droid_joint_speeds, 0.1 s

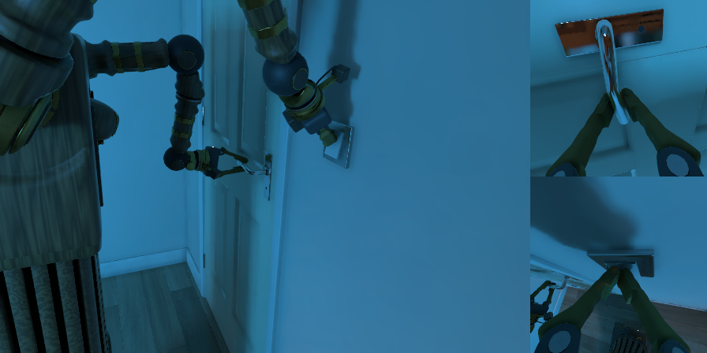R joints 148 16 15 115 -15 13 24, 569 -149 1208, 70 36 -61, 0 -86 -50, 0. L joints 104 -10 -12 113 4 90 -69, 549 258 1019, 99 -2 -17, -17 -11 -98, 8. Torso joints 535. Camera 152 -730 1373, 41 84 -35, 91 -42 5

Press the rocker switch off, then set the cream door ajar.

[0.00, 0.00, 0.00, 0.00, 0.00, 0.00, 0.00, 1.00, 0.00, 0.00, 0.00, 0.00, 0.00, 0.00, 0.00, 1.00, 0.000]
